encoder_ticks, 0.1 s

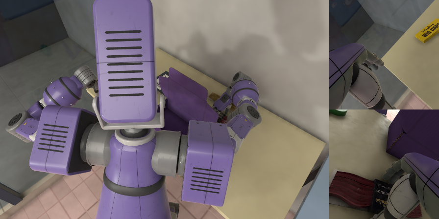R joints 86 33 -54 38 88 -107 -130, 512 -305 17, 0 0 -100, -66 75 1, 80, tips 15 -1 124, 21 94 125, 4 94 125, -12 95 122. L joints 54 64 -25 125 37 -98 71, 470 341 152, 0 0 -100, -82 -57 0, 96, tips 15 12 123, 21 -106 124, 4 -106 125, -13 -107 122. Torso joints 427. Base. Camera -191 -127 893, 62 11 -77, 15 -99 -2
3029,2429,1439,2485,3053,835,570,80,15,-1,124,21,94,125,4,94,125,-12,95,122,2658,2771,1767,3471,2464,939,2854,96,15,12,123,21,-106,124,4,-106,125,-13,-107,122,427,0,0,2048

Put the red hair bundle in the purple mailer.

3029,2424,1435,2478,3047,838,562,80,15,0,124,21,94,125,4,95,125,-13,95,122,2659,2770,1767,3471,2464,939,2854,96,15,12,123,21,-106,124,4,-106,125,-13,-107,122,427,0,0,2048
